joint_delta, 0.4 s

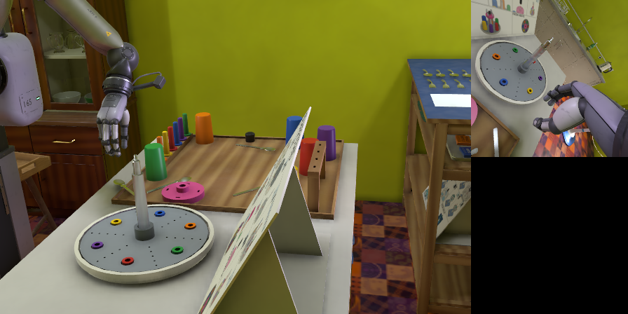R joints 154 -10 13 113 -40 -58 132, 434 -159 952, 0 -1 -100, 1 -100 1, 35, tips 12 16 105, 20 63 106, 5 63 105, -8 34 55. Torso joints 724. Base. Camera 944 -1129 1336, -23 90 -37, 97 23 -4

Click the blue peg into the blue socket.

R536508632565399533510501t500500500i500500500m500500500r500500500
